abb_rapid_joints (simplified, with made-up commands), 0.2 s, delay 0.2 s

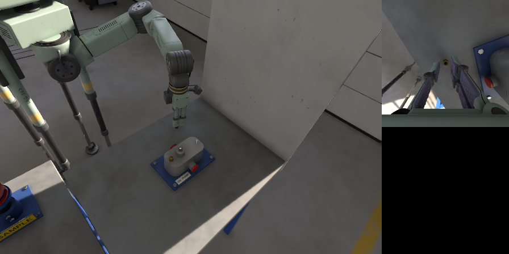R joints -71 108 85 107 71 90 -90, 678 122 887, -1 0 -100, 80 -60 -1, 24. Torso joints 589. Base. Camera 1012 -368 1501, -32 59 -74, 83 55 7
MoveAbsJ [-70.7,108.0,84.6,106.8,71.2,90.2,-90.3], v10, fine, tool0;
g_MoveTo 24.4;
Set_torso [589.5];
Set_base [0.0,0.0,0.0];

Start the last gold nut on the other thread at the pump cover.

MoveAbsJ [-70.6,106.5,86.7,108.0,73.2,88.3,-90.9], v50, fine, tool0;
Set_base [0.0,0.2,0.0];
